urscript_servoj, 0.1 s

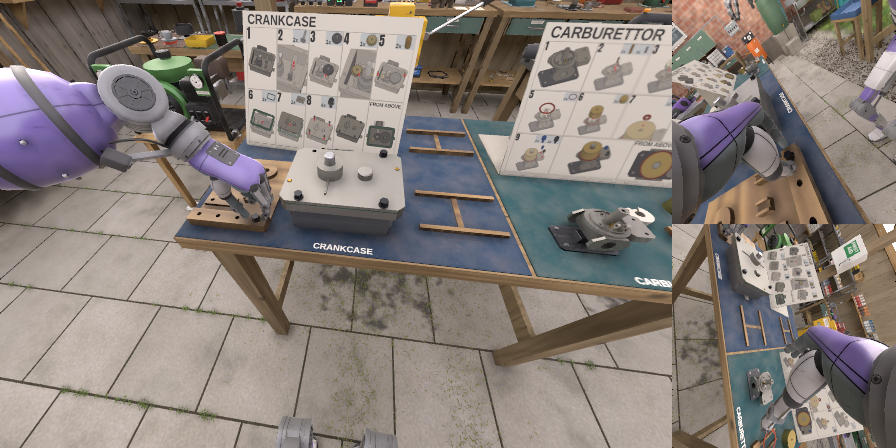R joints 80 137 -32 130 -48 45 137, 348 -386 242, 27 -32 -91, 76 65 0, 96, tips 15 -12 123, 21 106 124, 4 106 125, -13 107 122. L joints 113 68 -83 106 120 -67 -60, 451 203 38, 0 -5 -100, 1 100 -5, 13, tips 15 -27 124, 15 -66 126, 6 -43 75, -10 -40 66. Torso joints 349. Base. Camera 184 10 360, 63 8 -77, 13 -99 0
servoj([1.3911, 2.3959, -0.5660, 2.2643, -0.8403, 0.7861, 2.3990]) # right
rq_move(0) # right
set_thumb([0.015, -0.012, 0.123]) # right
set_index([0.021, 0.106, 0.124]) # right
set_middle([0.004, 0.106, 0.125]) # right
set_ring([-0.013, 0.107, 0.122]) # right
servoj([1.9768, 1.1862, -1.4503, 1.8509, 2.1020, -1.1692, -1.0428]) # left
rq_move(221) # left
set_thumb([0.015, -0.027, 0.124]) # left
set_index([0.015, -0.066, 0.126]) # left
set_middle([0.006, -0.043, 0.075]) # left
set_ring([-0.010, -0.040, 0.066]) # left
set_torso([0.349])
set_base([0.000, 0.000, 0.0000])

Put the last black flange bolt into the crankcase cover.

servoj([1.9701, 1.1858, -1.4517, 1.8501, 2.0988, -1.1633, -1.0468]) # left
rq_move(222) # left
set_base([0.000, 0.000, 0.0001])
